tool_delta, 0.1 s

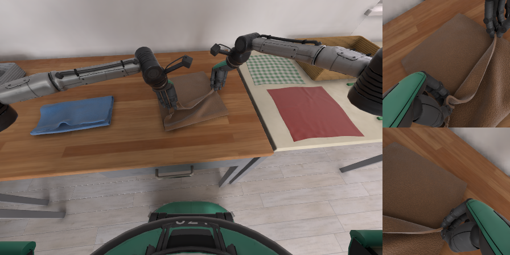R 109 432 492, -10 94 -31, -34 26 90, 0, tips 15 48 121, 20 60 126, 4 51 122, -13 52 122, -27 54 109. L -64 426 380, 24 92 -30, 12 -33 -93, 0, tips 14 -42 123, 21 -56 125, 4 -57 125, -13 -52 122, -28 -54 110. Base. Head 0 49. Camera 1266, 0 84 55, 100 0 0

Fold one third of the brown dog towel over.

R500503499497499500500t500488503i501498499m500508503r500508500l500505500 L496494497505500498501t502507501i500497500m500498500r500492500l500495500 B500500500 E499499
